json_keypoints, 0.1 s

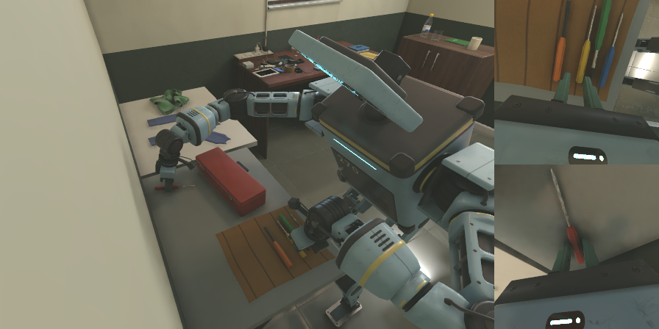R 673 -380 14, 19 -8 -98, 36 93 -1, 23. L 399 93 58, 0 -29 -96, -100 1 -1, 25. Base. Camera 730 409 719, -35 -69 -64, -89 46 -1
{"right": {"points": [650.6, -370.0, 131.5, 665.0, -399.5, 14.1, 680.6, -359.6, 13.8]}, "left": {"points": [398.2, 126.8, 173.2, 376.5, 92.9, 58.0, 421.0, 92.2, 58.4]}, "base": [0.0, 0.0, 0.000]}

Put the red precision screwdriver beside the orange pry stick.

{"right": {"points": [650.6, -370.0, 130.5, 667.6, -392.9, 13.0, 678.0, -366.2, 12.8]}, "left": {"points": [358.6, 125.5, 177.6, 336.6, 110.4, 58.5, 381.1, 109.7, 58.6]}, "base": [0.1, 0.0, 0.000]}
